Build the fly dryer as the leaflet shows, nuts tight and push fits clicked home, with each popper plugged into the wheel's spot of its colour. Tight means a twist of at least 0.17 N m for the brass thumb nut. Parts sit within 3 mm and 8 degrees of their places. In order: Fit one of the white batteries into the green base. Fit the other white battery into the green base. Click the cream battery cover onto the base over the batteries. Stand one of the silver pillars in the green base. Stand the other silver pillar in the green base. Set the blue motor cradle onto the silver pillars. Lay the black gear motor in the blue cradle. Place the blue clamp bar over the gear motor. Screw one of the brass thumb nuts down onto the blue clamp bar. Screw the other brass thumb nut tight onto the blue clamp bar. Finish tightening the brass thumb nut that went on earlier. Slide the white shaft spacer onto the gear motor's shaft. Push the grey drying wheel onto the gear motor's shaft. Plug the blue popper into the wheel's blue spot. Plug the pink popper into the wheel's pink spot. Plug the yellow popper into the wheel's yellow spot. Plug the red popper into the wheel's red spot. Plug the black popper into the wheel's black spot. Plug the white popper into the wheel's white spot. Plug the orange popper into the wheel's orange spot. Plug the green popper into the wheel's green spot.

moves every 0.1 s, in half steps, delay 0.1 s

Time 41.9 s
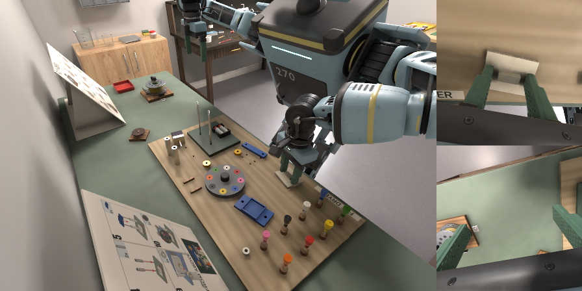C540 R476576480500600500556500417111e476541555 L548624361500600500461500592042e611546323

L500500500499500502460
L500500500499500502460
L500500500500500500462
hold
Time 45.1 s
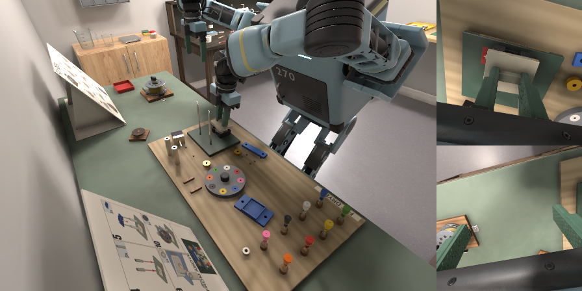C540 R476576480500600500556500417111e476541555 L499612417488599502556508417027e552525363

hold
L502506501
L503514499501502498500
L503516499
L500514500
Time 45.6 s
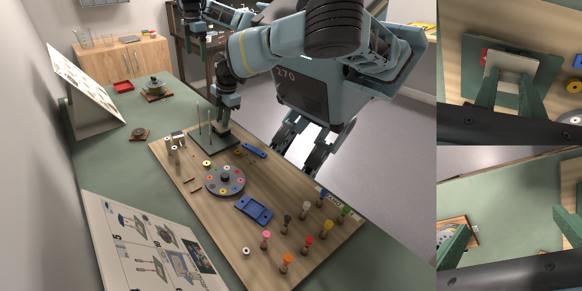C540 R476576480500600500556500417111e476541555 L500614417489599502555508417027e552525363

L497508501
L494502501
L492500502
L492502502499500497500
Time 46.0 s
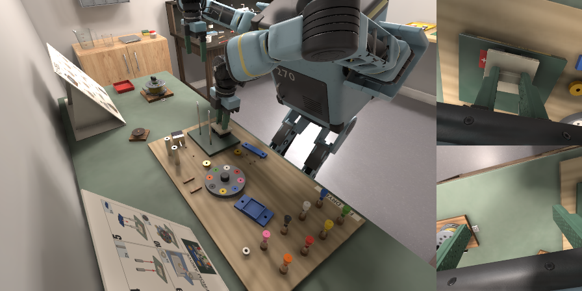C540 R476576480500600500556500417111e476541555 L499615417489599502555508417027e551527363

L494502501499500494500
L494504501498500492500
L493504500498500489500
L494504501498500489500
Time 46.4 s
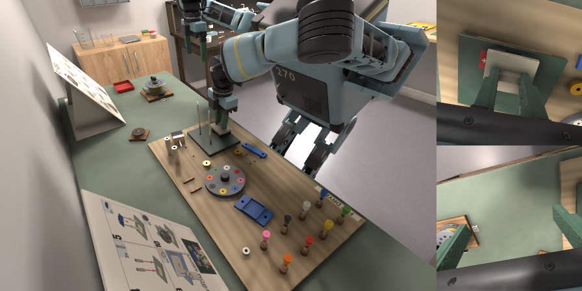C540 R476576480500600500556500417111e476541555 L498616417495600501556504417027e549529365

L497504501499500494500
L500504500
hold
L500502500
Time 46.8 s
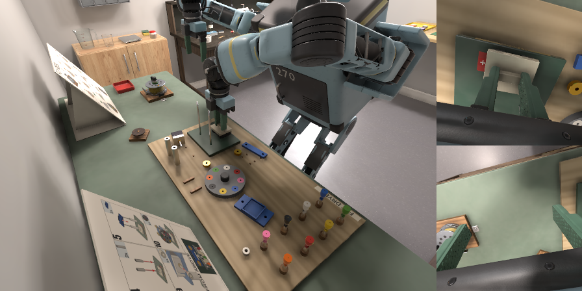C540 R476576480500600500556500417111e476541555 L498617417500600500556500417027e548530366

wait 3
L500506500
L500514500
L501520498
L501526498
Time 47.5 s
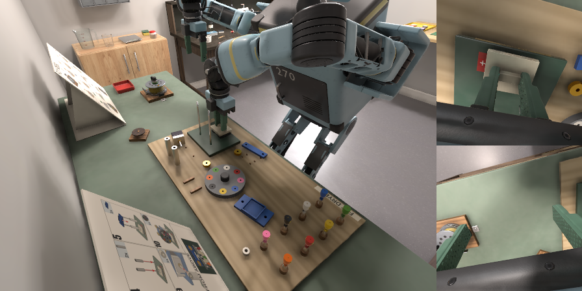C540 R476576480500600500556500417111e476541555 L498617417500600500556500417027e548531366

L500526500
hold
hold
L500518500
L500510500
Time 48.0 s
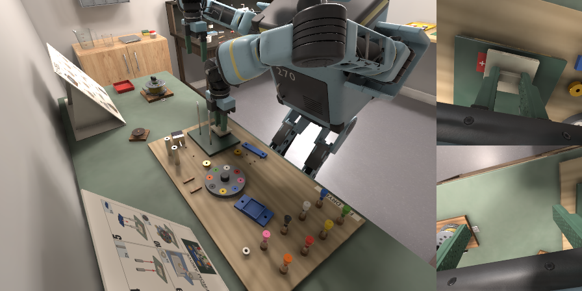C540 R476576480500600500556500417111e476541555 L498617417500600500556500417027e547531366

L500502500e499494504
L500494500
hold
hold
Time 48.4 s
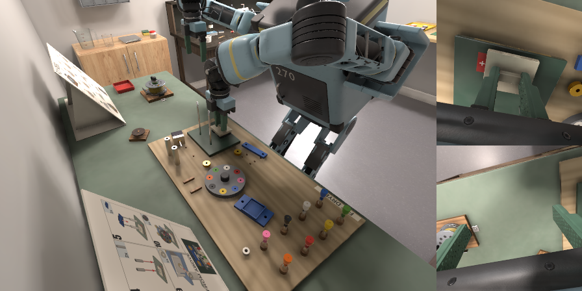C540 R476576480500600500556500417111e476541555 L498617417500600500556500417027e548530366

hold
L500494500500500500510
L500494500500500500507
hold
hold
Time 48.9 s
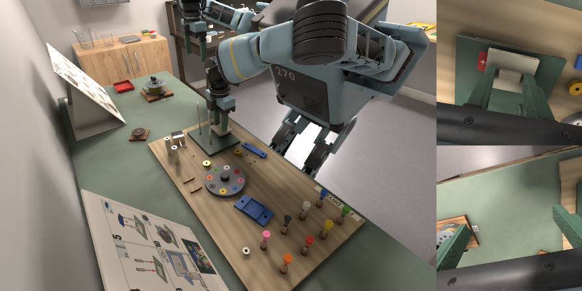C540 R476576480500600500556500417111e476541555 L498617417499600500556500417034e548530366

L500484500
L498456499
L495426497
L493402493e524456499
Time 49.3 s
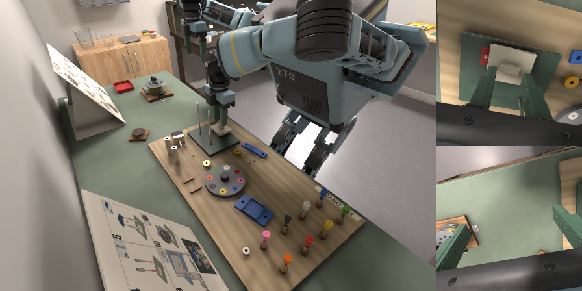C540 R476576480500600500556500417111e476541555 L498610417500600500556500417034e549528366

L484394485e523458501
L473400472e518468502
L456420457
L440444442
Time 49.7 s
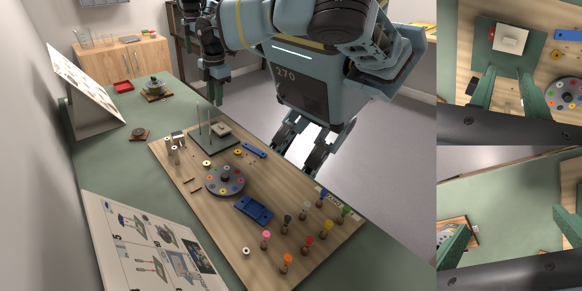C540 R476576480500600500556500417111e476541555 L494587412500600500556500417034e554519365

L429470430
L423490423498500499500e473530516
L421512420e462540525
L422536422e460554529
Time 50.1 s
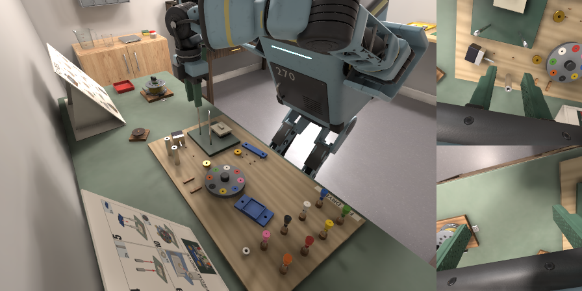C540 R476576480500600500556500417111e476541555 L478581396501600501556500417034e551523367

L431562431
L445584445
L464586464
L480570480
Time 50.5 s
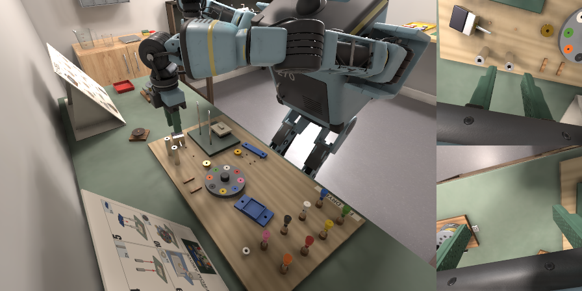C540 R476576480500600500556500417111e476541555 L464596383501600501556500417034e542537373

L489546491
L497520498
hold
hold
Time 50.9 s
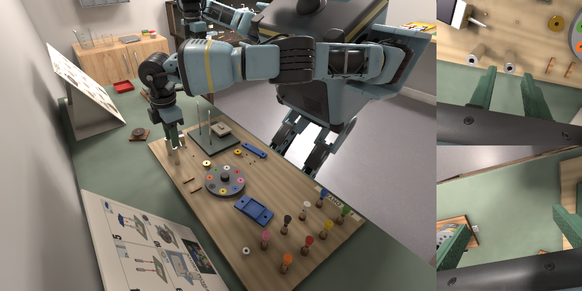C540 R476576480500600500556500417111e476541555 L462604381500600500556500417034e539545374

L500520500
L502538501499500502500
L502542501
L500534500
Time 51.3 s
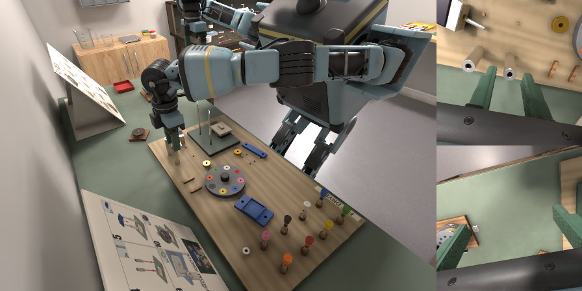C540 R476576480500600500556500417111e476541555 L463609381500600500556500417034e539547373

L500520500
hold
hold
L500500500500500500466
hold
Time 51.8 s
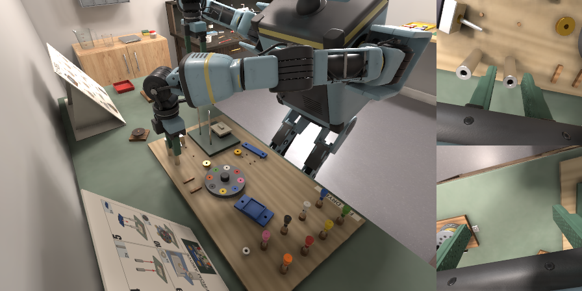C540 R476576480500600500556500417111e476541555 L462612381499600500556500417034e539549372

hold
hold
L500496500
L500472500e505476503
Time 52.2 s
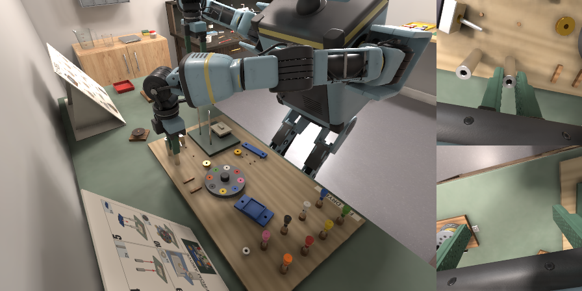C540 R476576480500600500556500417111e476541555 L462612381499600500556500417017e539549373

L502444501
L505420503
L510410507
L524410518
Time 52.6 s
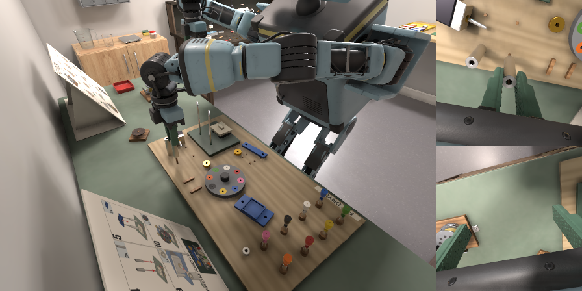C540 R476576480500600500556500417111e476541555 L463601381499600500556500417017e540542373

L541416529e533432479
L552420537e541430474
L556426539e540438479
L552440537e534450484
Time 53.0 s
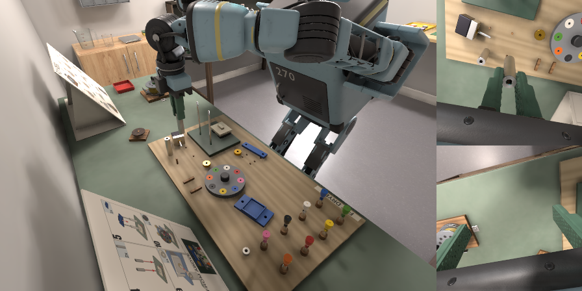C540 R476576480500600500556500417111e476541555 L471582387499600499556500417017e547528369

L547450533e531458489
L547458533e530460491
L547468533
L542490530501500498500
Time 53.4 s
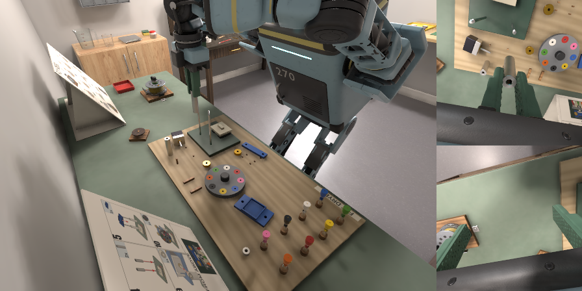C540 R476576480500600500556500417111e476541555 L482571395499600499556500417017e554518366

L532512524
L517516514
hold
hold
